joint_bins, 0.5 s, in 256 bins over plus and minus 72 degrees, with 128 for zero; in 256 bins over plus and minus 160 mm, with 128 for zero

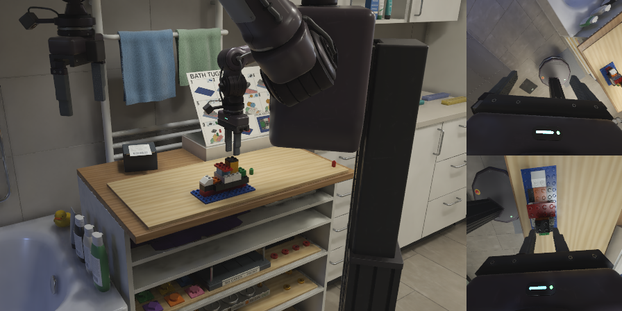R joints 75 91 -93 130 -76 -11 82, 302 -350 150, 0 0 -100, 72 -69 0, 35. L joints 150 32 -135 103 -75 45 147, 471 208 424, 0 0 -100, 0 -100 0, 110. Torso joints 847. Base. Camera 29 937 618, 19 -92 -35, -98 -21 1

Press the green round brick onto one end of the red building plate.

134 150 111 110 142 131 86 80 127 128 128 127 128 128 128 255 128 128 128 128
